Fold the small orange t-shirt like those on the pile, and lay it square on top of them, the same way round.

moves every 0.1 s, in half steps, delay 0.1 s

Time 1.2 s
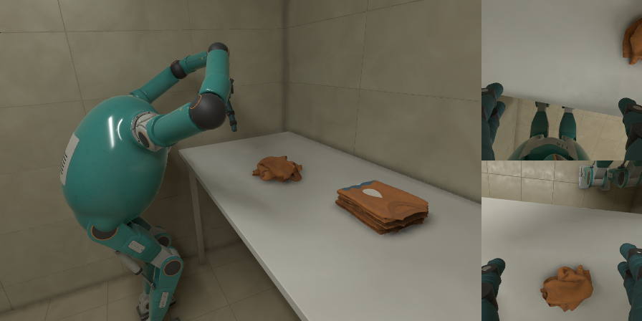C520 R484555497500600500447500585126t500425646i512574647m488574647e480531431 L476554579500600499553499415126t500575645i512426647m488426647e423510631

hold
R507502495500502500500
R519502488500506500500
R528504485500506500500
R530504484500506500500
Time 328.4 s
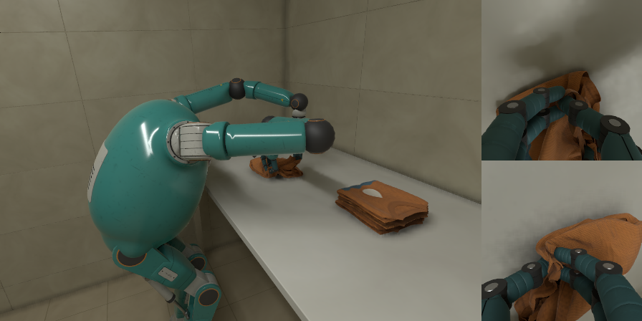C520 R527612526500589545460459582000t500482644i512500645m488498646e551551430 L559603535500600500480500402000t500505645i512496647m488498646e498533575

hold
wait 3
L503502497504494500500
L505506491509490501500
L506508489511486502500e513496461
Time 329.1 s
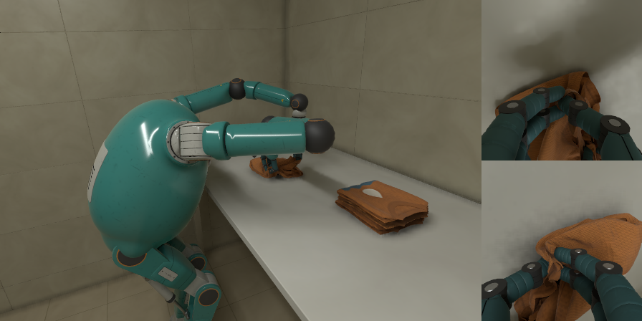C520 R527612527500589545460459582000t500482644i512500645m488498646e551551430 L559604534499600501482501402000t500505645i512496647m488498646e498533574

L506510487512484504500
L508512486514482503500
L506516487515482505500
L506514487516480502500
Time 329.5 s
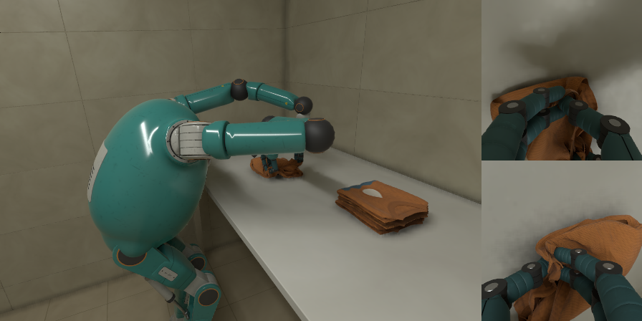C520 R527612527500589545460459582000t500482644i512500645m488498646e551551430 L560606532496599510493510401000t500505645i512496647m488498645e501533565

L506514487516480502500
L506514487516482502500
L504516488515484500500
L503514490513486499500
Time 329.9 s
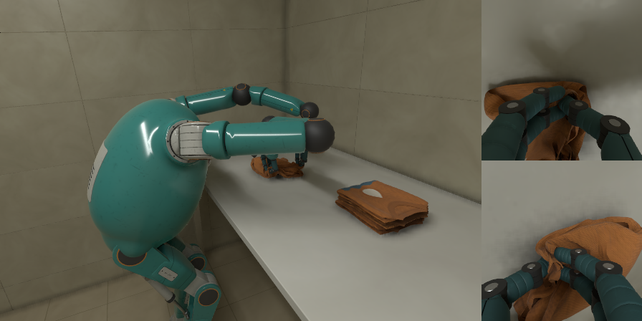C520 R527612527500589545460459582000t500482644i512500645m488498646e551551430 L561609529491597521507521403000t500505645i512496647m488498645e503537554

L502512495509488501500
L501508497504492500500
hold
hold
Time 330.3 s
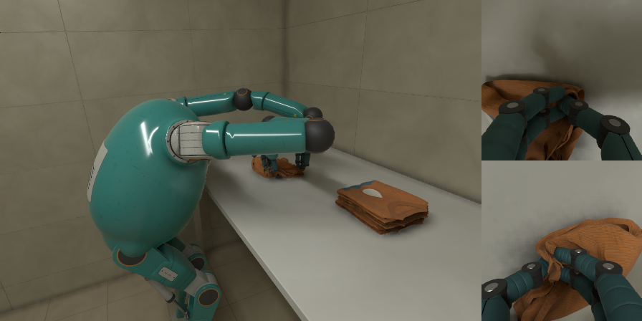C520 R527612527500589545460459582000t500482644i512500645m488498646e551551430 L562612528489596527515528405000t500505645i512496647m488498645e504541548

hold
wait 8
L501500497497500499500t500477486m500515492
L502500495495500498500t500486491i500512492m500507495
L502498493492500497500t500504498i500495498m500492500
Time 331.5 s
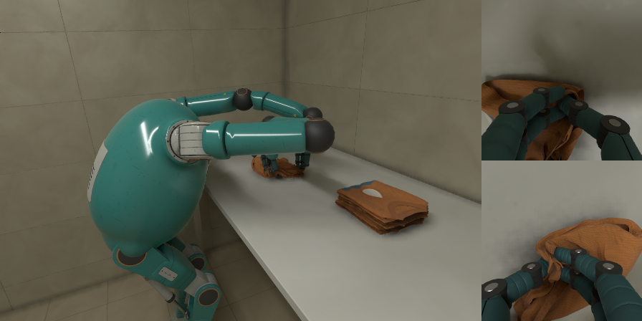C520 R527612526500589545460459582000t500482644i512500645m488498646e551551430 L562612528489596526515527405000t500505645i512496647m488498645e504541548

L502498493492500497500t500516500i500484499m500481501
L502500495492500497500t500519501i500482500m500479502
L502500495492500497500t500519502i500485501m500484502
L502500495492500497500t500514501i500493501m500493501
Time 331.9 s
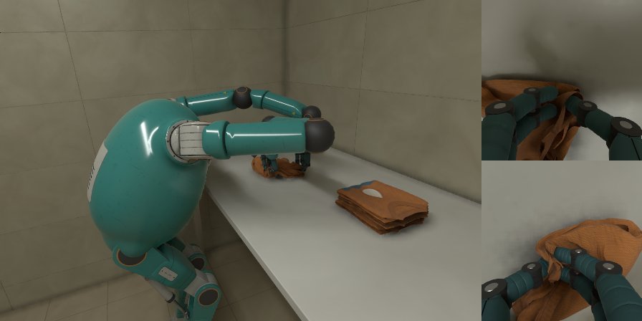C520 R527612527500589545460459582000t500482644i512500645m488498646e551551430 L562611526491597521515522404015t500516644i512484646m488484646e504539551

L502500495492500497500t500510500i500498500
L502500493492500497500t500506500m500501500
L502500493493500498500t500503501
L503500497t500500501
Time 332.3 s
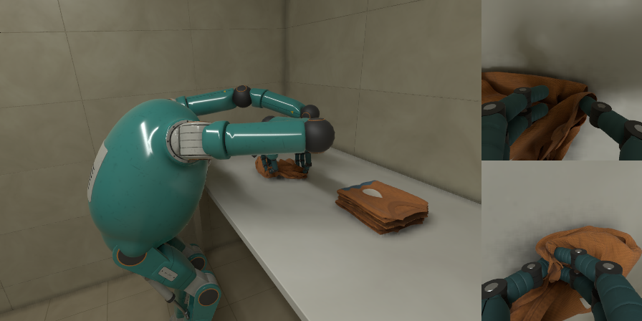C520 R527612527500589545460459582000t500482644i512500645m488498646e551551430 L562611525494599515516516403035t500529645i512477647m488477647e503539554

Lt500499501
Lt500498500
Lt500497500
Lt500497500
Lt500500501i500498500m500497500
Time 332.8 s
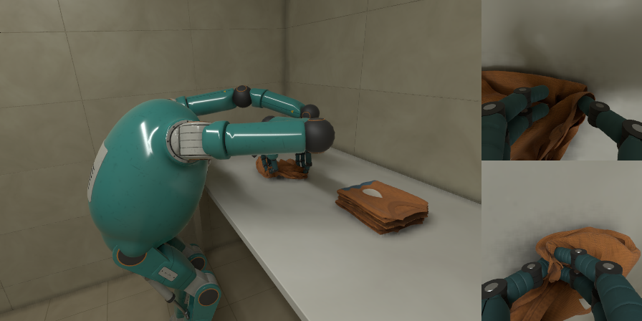C520 R527612526500589545460459582000t500482644i512500645m488498646e551550430 L563611524494599513516514402032t500527646i512477646m488478647e503539554

L501500497497500499500t500511500i500489500m500489500
L502500495497498497500t500518500i500485500m500485500
L502500495497498497500t500518499
L503498492495498498500t500514499
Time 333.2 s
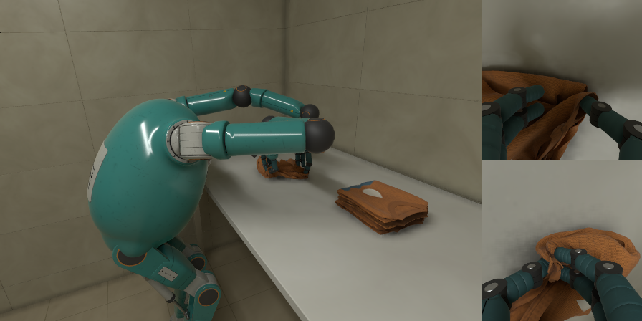C520 R527612527500589545460459582000t500482644i512500645m488498646e551550430 L563611524495599512516513402047t500533646i512469647m488469647e503539555

L503498490493498498500t500509499
L503500490492498497500
L503500492494498496500t500502500i500501500m500502500
L502498495494496496500t500493500i500505499m500505499
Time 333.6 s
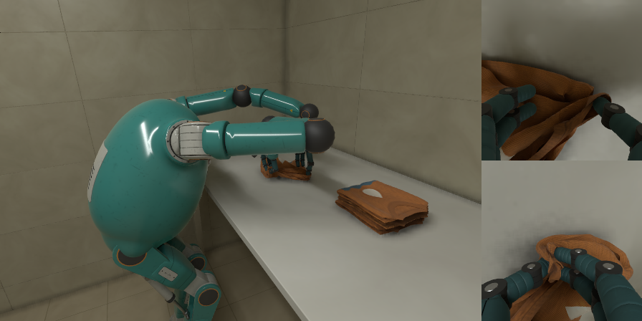C520 R527612526500589545460459582000t500482644i512500645m488498646e551550430 L564611522497600507518508402065t500545645i512463646m488463647e503538557

L501496497492496497500t500486500i500510499m500510499
L500492500495496498500t500484498i500512498m500511498
L500486500495496498500t500501501i500495501m500495501
L500476500t500508501
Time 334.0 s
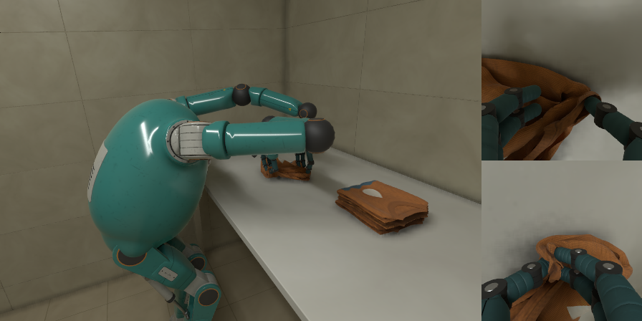C520 R527612526500589545460459582000t500482644i512500645m488498646e551550430 L564610521499600503520503402044t500532644i512471645m488471646e503537559

L499470503497496499500t500511502i500491501
L499466503497496499500t500508501m500496500
L500468504497498499500t500503500
L498472505497498499500t500499500
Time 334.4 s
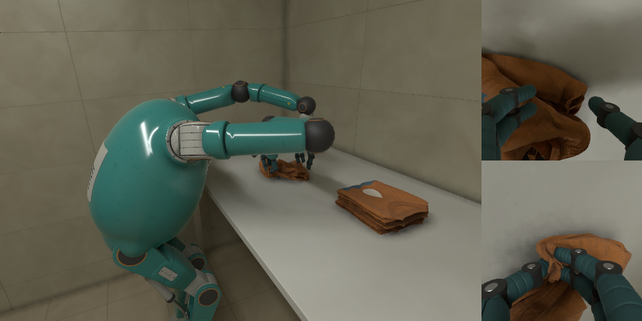C520 R527612527500589545460458582000t500482643i512500645m488498646e551550430 L564604521500600500523500403060t500540646i512463646m488463647e502534562

L498474505
L497476508500498500500t500498500
L497478510
L498478511501498502500
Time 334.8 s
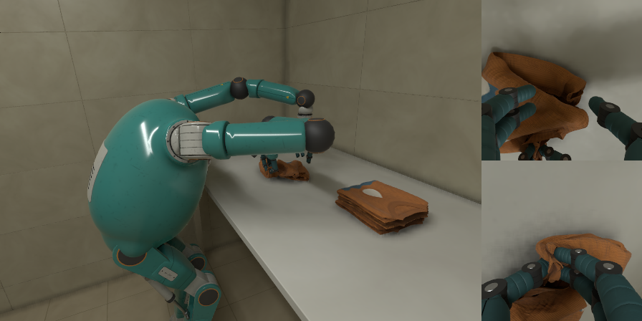C520 R527612527500589545460459582000t500482643i512500645m488498646e551551430 L563598523501600499524499403060t500540646i512463646m488462647e500531564

L496478512
L497480514500498500500
L497484514
L496486512500498500500
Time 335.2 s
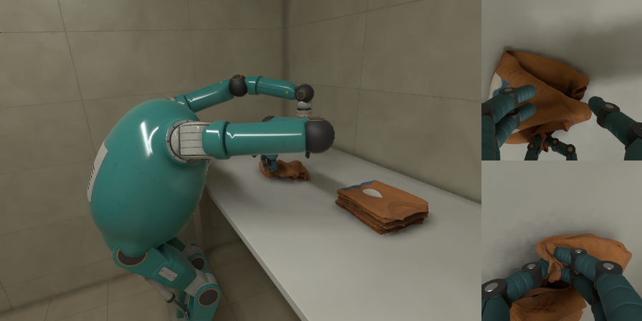C520 R527612526500589545460459582000t500482643i512500645m488498646e551551430 L563593525500600500525500403060t500539646i512463646m488462647e499528565

L496486512
L495486510
L498492507
hold
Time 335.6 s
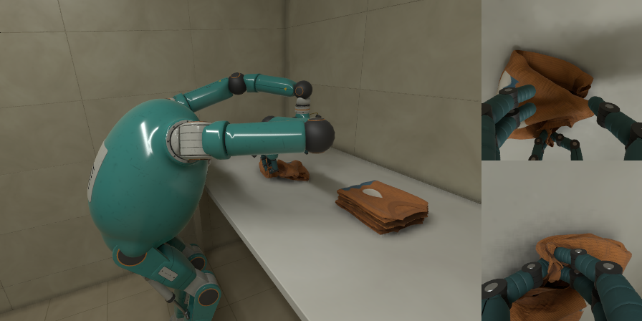C520 R527612527500589545460459582000t500482643i512500645m488498646e551551430 L562590528501600500526500404060t500539646i512463646m488462647e498526568

L500500500
hold
hold
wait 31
L499496503t500501500i500498500m500498500
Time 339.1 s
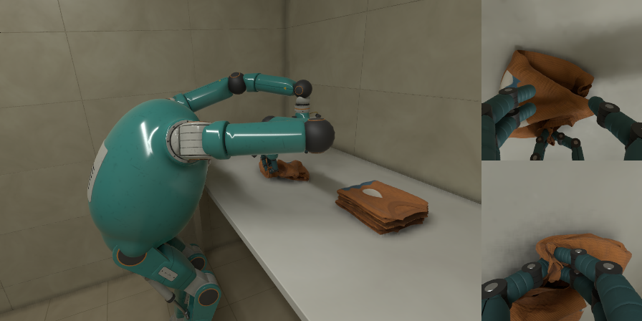C520 R527612527500589545460459582000t500482643i512500645m488498646e551551430 L562590528500600500526500403060t500539646i512463646m488462647e498526568

L499492503t500510500i500489500m500490500
L497490503t500518500i500481500m500481500
L497490503500502500500t500522500i500475500m500477500
L497488503t500520500i500479500m500480500
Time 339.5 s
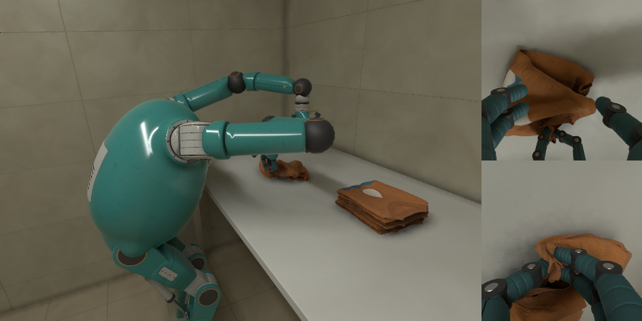C520 R527612527500589545460459582000t500482643i512500645m488498646e551551430 L561588529501600500526500403085t500551646i512450647m488450647e498525568

L496486501500502500500m500487499
L495484504t500507499
L495484504500502500500
L495484504
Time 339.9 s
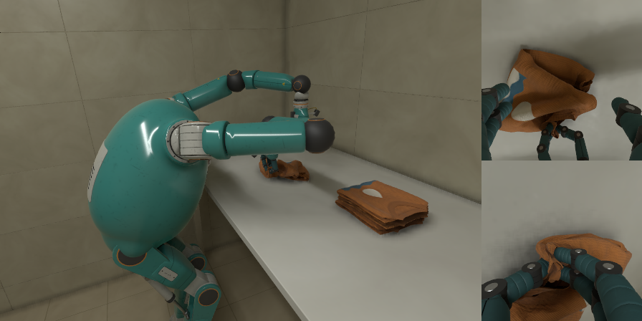C520 R527612526500589545460459582000t500482643i512500645m488498646e551551430 L560585530501600500525500403117t500567646i512433647m488434647e497524569

L495484504501502502500t500501500m500499500e495486498
L495484504501504502500
L497486503
L498486505500502500500
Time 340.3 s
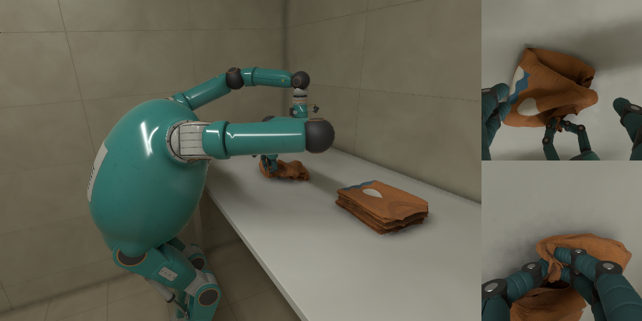C520 R527612526500589545460459582000t500482643i512500645m488498646e551550430 L559582531500600500523500403119t500569645i512433647m488433646e496521570

L497486503
L497486503500502500500
L497488503
L497490503500502500500
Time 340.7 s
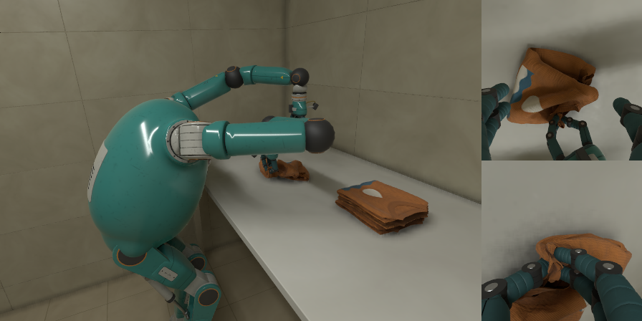C520 R527612526500589545460459582000t500482643i512500645m488498646e551551430 L559579531500600500521500402119t500569646i512433647m488433646e495520570

L496492501
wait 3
L501500502
hold
L500500500
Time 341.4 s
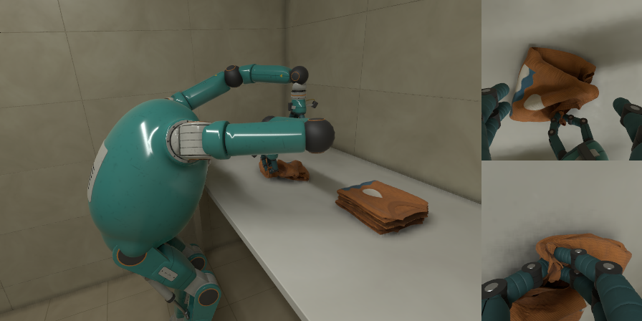C520 R527612527500589545460459582000t500482643i512500645m488498646e551551430 L558577532500600500520500402119t500569646i512433647m488433646e494519571

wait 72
R500500500499502498500 L500506494498502501500t500494500i500505500m500506500
R500500500497504497500 L499510487499504503500t500487500i500511500m500513500
R498500501497504497500 L499514486499506503500i500511500m500512500
R500500500496506495500 L498516484499508503500t500492500i500511500m500512500
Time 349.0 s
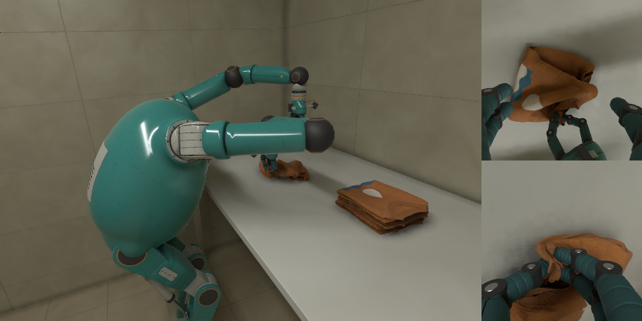C520 R527612526502590544460460583000t500482643i512500645m488498646e551550431 L558578530499600500519500402108t500563646i512438647m488438647e495520570

R500500500494506496500 L499520481499508503500t500495500i500511500m500512500
R498500501494506496500 L498520479501508502500t500496500i500511500m500512500
R498500501493506494500 L498520477499508503500t500495500i500511500m500512500
R498500501493508494500 L495522476500510504500t500493500i500511500m500512500
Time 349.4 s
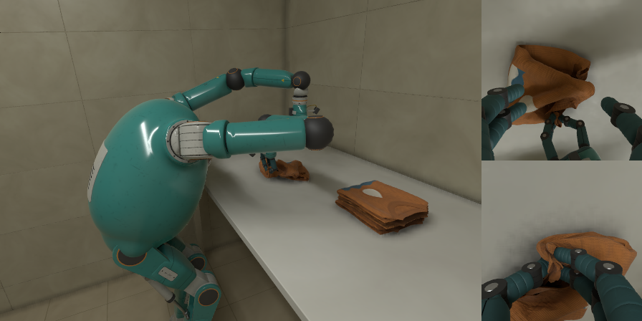C520 R527612527506591541463464586000t500482644i512499645m488498646e551549434 L558582527497600499513500401084t500554646i512451647m488453646e496522568

R498500501493508494500 L495524476500510504500t500491500i500512500m500512500
R498500501493508494500 L495526476499510503500t500491500i500512500m500505500
R498498501493508494500 L493526477499510503500t500491500i500505500m500505500
R498500501493508494500 L492526480499508503500t500491500i500505500m500504500
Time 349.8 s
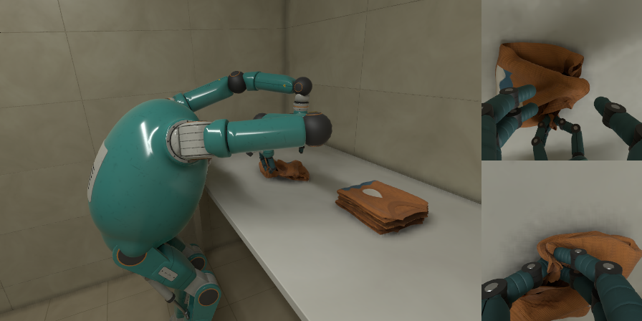C520 R526612526513593536466470589000t500482644i512499645m488498646e551548439 L557587521495600499506499400063t500545646i512465647m488466646e498525565

R500500500493508492500 L492526480499508503500t500493500i500501500m500501500
R498500501493508492500 L492526480501508502500t500494499i500508499m500506499
R498500501493508494500 L492526480500506500500t500497500i500502500m500501500
R498500501494508496500 L490526480500506500500t500495499i500504499m500503500
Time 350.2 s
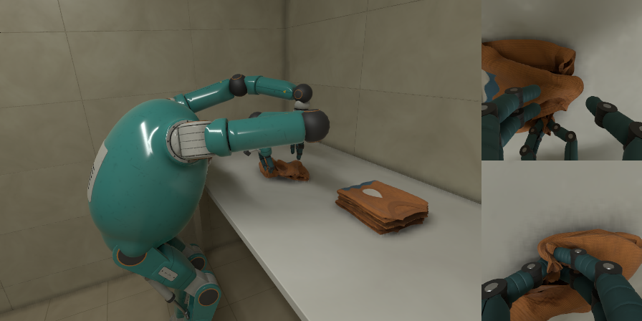C520 R526612526520593530470477593000t500482644i512499645m488498646e551547444 L555593517492600499500499400050t500536646i512469647m488469646e500528563

R498500501493508494500 L489524483500506500500t500487497i500507498m500508498
R498500501493506494500 L489522483500504500500t500498500i500498500m500499500
R498500501494506496500 L492522486500504500500
R500500500496506495500 L492520486501504502500
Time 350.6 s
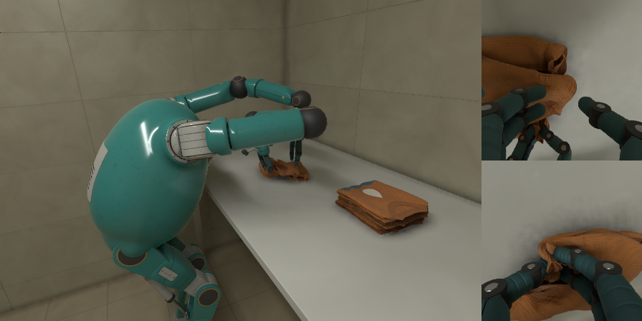C520 R526612526525594524474482595000t500482644i512499645m488498646e551546450 L553598513493600499496499400035t500527644i512475645m488474645e501530562

R500500500497506497500e496488517 L491516488500504500500
R500500500497504497500 L493514492500504500500
R498500501 L497508497
hold
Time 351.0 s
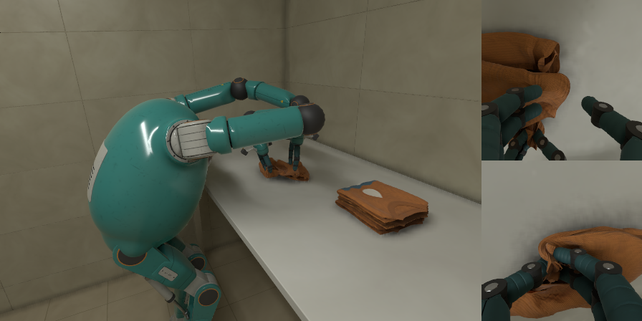C520 R526611526528594521478485596000t500482644i512499645m488498646e550544453 L551602510492600500492499400045t500531645i512470646m488470646e501531561

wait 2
L500500500
L497504499504498499500
L496508500506498498500
L494512500505498496500
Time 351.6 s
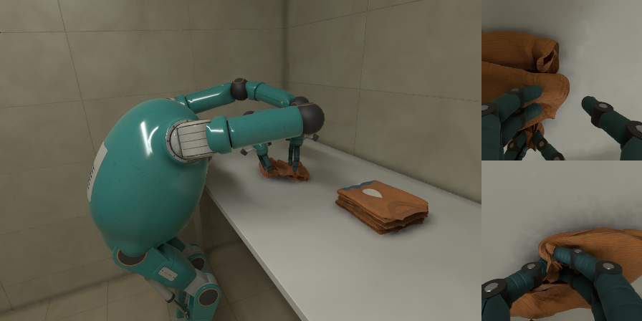C520 R526612526529594520478486596000t500482644i512499645m488498646e550544453 L551603510492600501493500400045t500531645i512470646m488470646e501532560

L492516501505496496500
L492518501507496495500
L493520498507496495500
L495522498506496498500e502500489
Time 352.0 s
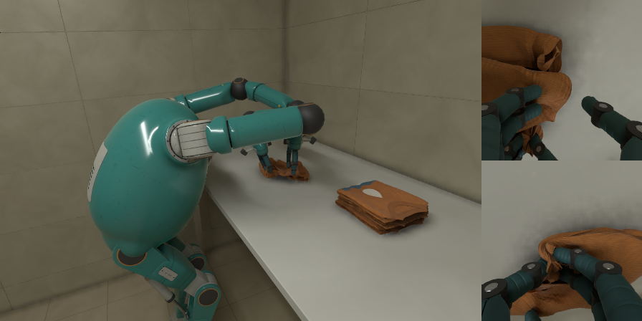C520 R526612526529594520478486596000t500482644i512499645m488498646e550544453 L549606510495600505495505400045t500531645i512470646m488470646e501531560

L497524497504498499500e504504488
L499524496e503508492
L499526496
L499524496
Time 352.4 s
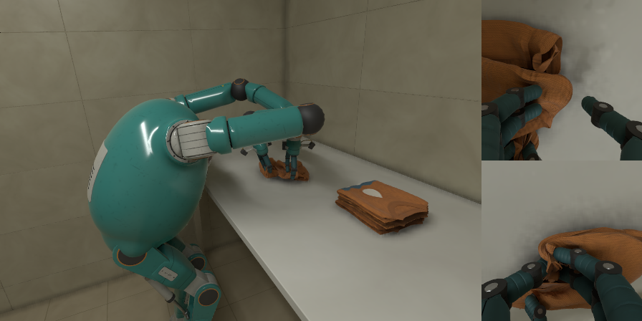C520 R526612526529594520478486596000t500482644i512499645m488498646e550544453 L548611510497600508497508400045t500532645i512470646m488470646e502532558

L499518496
L499510498
hold
L500502500
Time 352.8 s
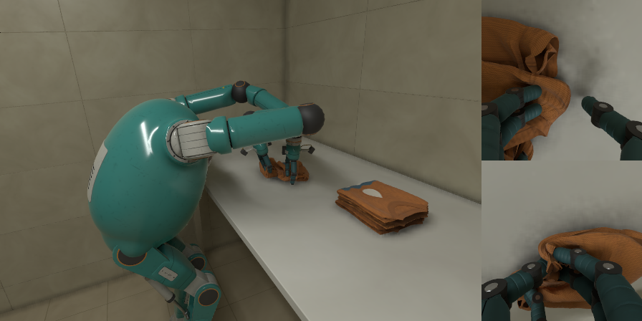C520 R526612526529594520478486596000t500482644i512499645m488498646e550544453 L548615509497600508497508400045t500532645i512469646m488469646e502534558

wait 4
L500502500
L500504500
Li500501500
L500504500
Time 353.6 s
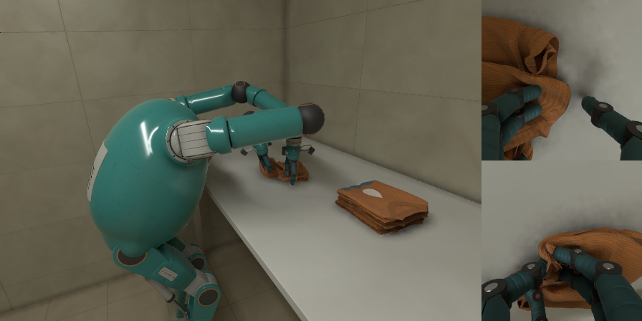C520 R526612526529594520478486596000t500482644i512499645m488498646e550544453 L548616509497600508497508400045t500532645i512469646m488469646e502535558

L500504500
L500504500
hold
L500504500m500500501
L500504500500500500500
Li500501501
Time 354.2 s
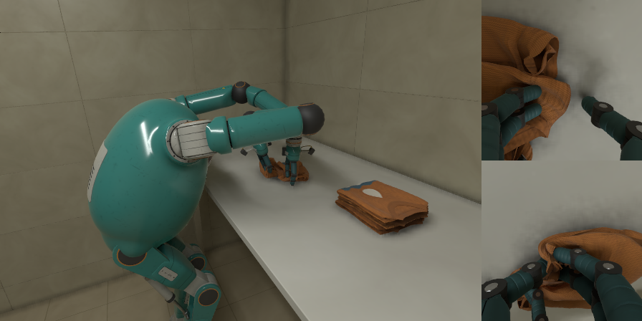C520 R526612526529594520478486596000t500482644i512499645m488498646e550544453 L548616509497600508497508400045t500532645i512469646m488469647e502535557

L500504500
hold
hold
Li500501500
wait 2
Lt500497500i500504500m500504499
L501504502t500495500i500505500m500506499
L499504503500500500500i500505500m500506500
L499504503t500495500i500505500m500505500
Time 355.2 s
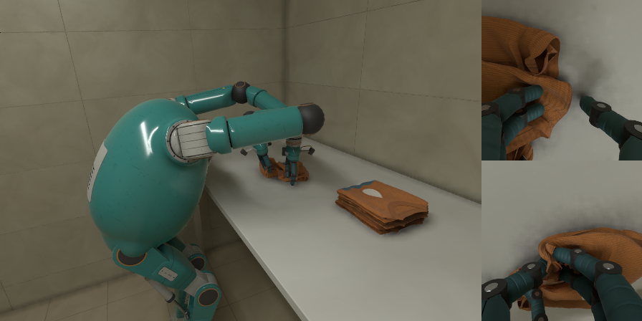C520 R526612526529594520478486596000t500482644i512499645m488498646e550544453 L548616509497600509497509400039t500528645i512471647m488473646e502535557

L501504502t500495500i500505500m500505500
L501504504501500502500t500495500i500505500m500505500
L500504504t500495500i500505500m500505500
L499504503t500495500i500505500m500505500
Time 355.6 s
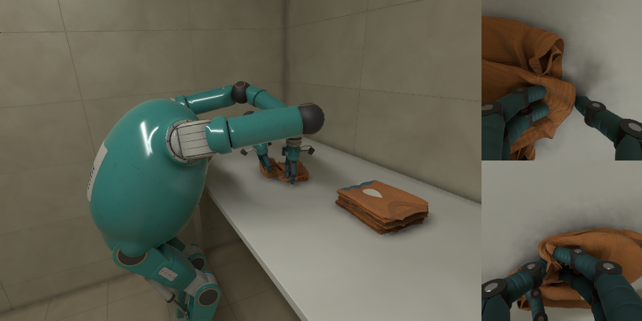C520 R526612526529594520478486596000t500482644i512499645m488498646e550544453 L548616510497599510498510401029t500523645i512475647m488479647e502535557

L499504503t500495500i500505500m500505500
L499504503500500500500t500495500i500505500m500505500
L501504502t500495500i500505500m500505500
L501504502501502502500t500495500m500505500
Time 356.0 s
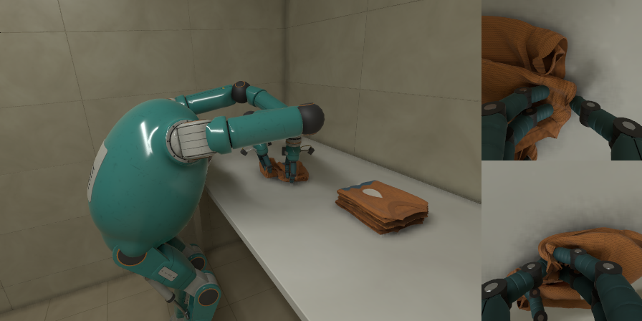C520 R526612526529594520478486596000t500482644i512499645m488498646e550544453 L548616511497599510498510401018t500517645i512478646m488484647e502535558

L500504504t500495500i500505500m500505500
L500504504500500500500t500495500m500505500
Lt500495500i500504500m500506500
L499504503500500500500t500495500i500504500m500506500
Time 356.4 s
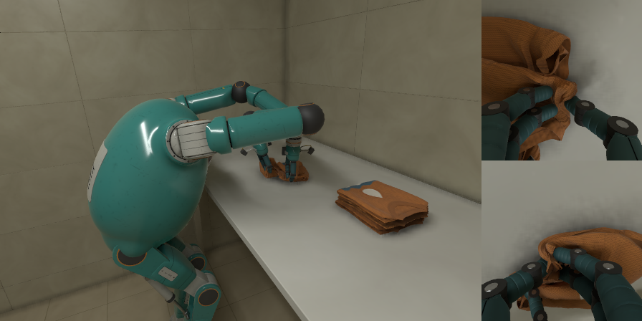C520 R526612526529594520478486596000t500482644i512499645m488498646e550544453 L548616512497599511497511401008t500511645i512482646m488489647e502535558

L499504503501500502500t500495500i500504500m500506499
L501504502t500495500i500504500m500506499
Lt500495500i500504501m500506500
Lt500494499i500504500m500507499
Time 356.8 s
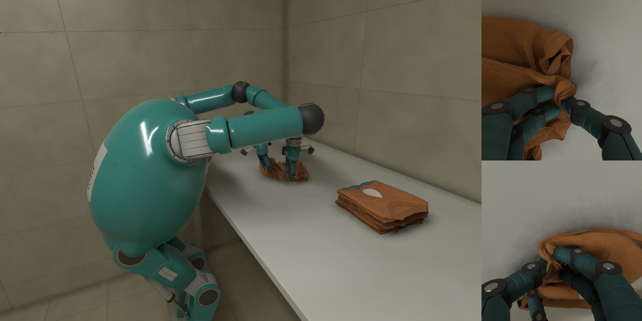C520 R526612526529594520478486596000t500482644i512499645m488498646e550544453 L548616512497599512497512401002t500507646i512484646m488493648e502534558

Lt500497499i500501500m500505499
Lt500488494i500508497m500511495
Lt500479488i500515494m500518491
Lt500472483i500521492m500524487
Li500519492
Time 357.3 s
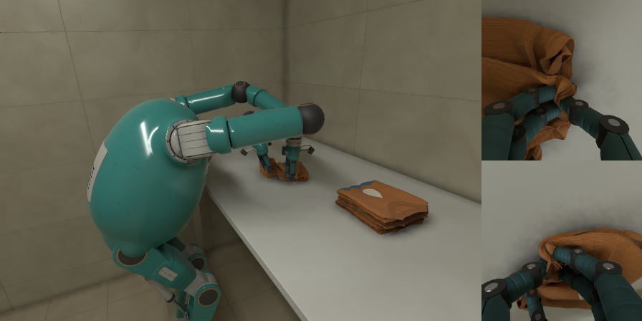C520 R526612526529594520478486596000t500482644i512499645m488498646e550544453 L548616512497599512497512401000t500505646i512487646m488493648e502535558

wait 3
L500498500
L500494500497500499500
L502488499496500500500
L503484501
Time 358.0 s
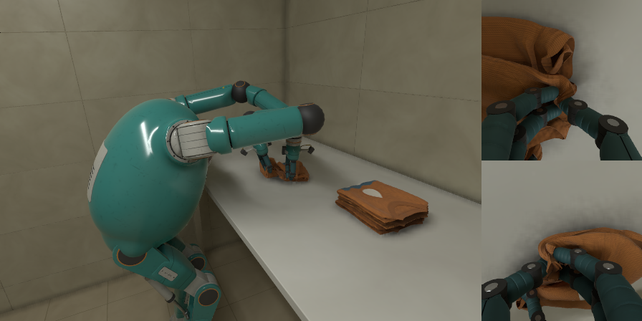C520 R526612526529594520478486596000t500482644i512499645m488498646e550544453 L548616512497599511497511401000t500504646i512489645m488493648e502534558

L503480501496502501500
L503480501496502500500
L506480504496500500500
L506482504494500502500
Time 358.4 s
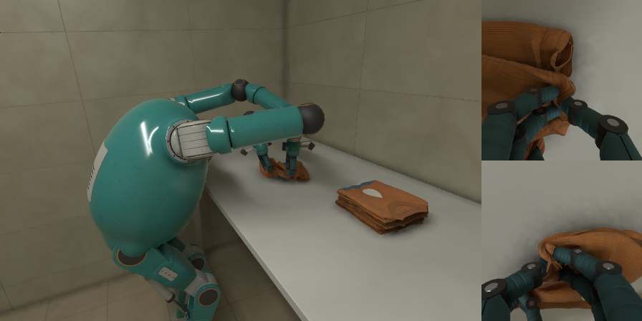C520 R526612526529594520478486596000t500482644i512499645m488498646e550544453 L549612512497600508497508400000t500504646i512490645m488493648e501532560

R500500500 L509482505494502502500
L507484506496502501500
L507488506496502501500
L509490505
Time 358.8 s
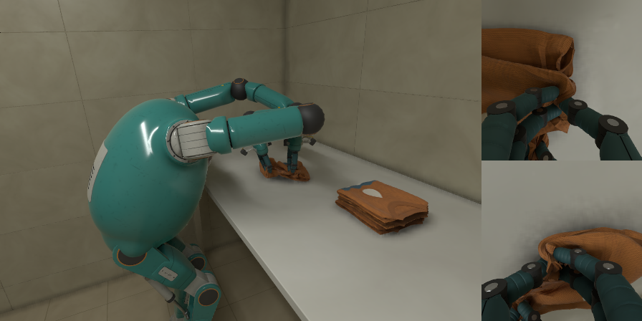C520 R526612526529594520478486596000t500482644i512499645m488498646e550544453 L550608513496600505496504400000t500504646i512490645m488493648e501532562

L505494502498500501500
hold
hold
hold
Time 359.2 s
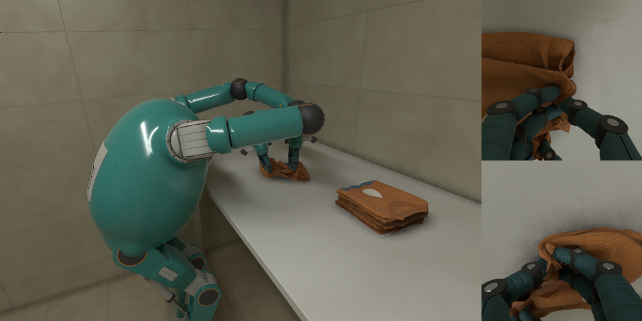C520 R526612526529594520478486596000t500482644i512499645m488498646e550544453 L551606514495600503495503400000t500505646i512489646m488493648e501532563

hold
Lt500480488i500512495m500519490
Lt500484491i500508497m500516492
Lt500486493i500506498m500514494
Lt500488495i500504499m500512495
Lt500490495i500503499m500511495
Lt500491496i500503499m500510496
L504502500t500492496i500503499
L508502499i500502499m500509496
L513502499501502502500t500493497
L514502499
L514502497
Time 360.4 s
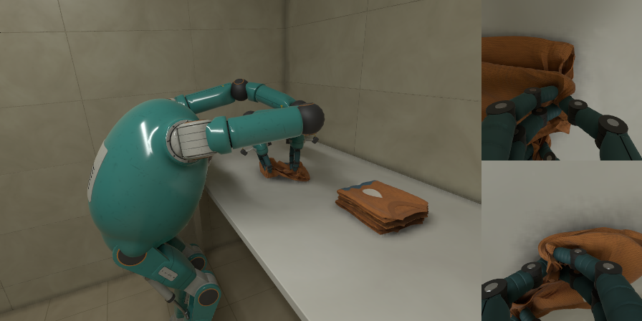C520 R526612526529594520478486596000t500482644i512499645m488498646e550544453 L553607514495600503495503400000t500505646i512488646m488493648e501533561

L514502497
L516502498500502500500t500494497m500508496
L516504498i500502499
L514504499
